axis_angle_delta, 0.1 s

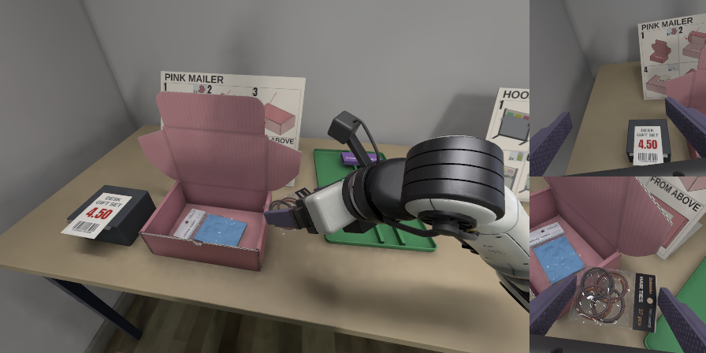R 436 -63 122, 58 34 -74, 52 -86 0, 111. L 371 394 330, 87 5 -50, 2 -100 -7, 128. Base. Head 0 40. Camera 155 0 430, 77 0 -64, 0 -100 0

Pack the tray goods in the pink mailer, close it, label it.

right position: -0.3 3.9 0.2; rotation: 0.03 0.06 -1.00 8.5; gripper: 10.1
left position: 0.0 0.0 0.0; rotation: -0.53 -0.17 -0.83 0.1
base: 0.0 0.0 0.0
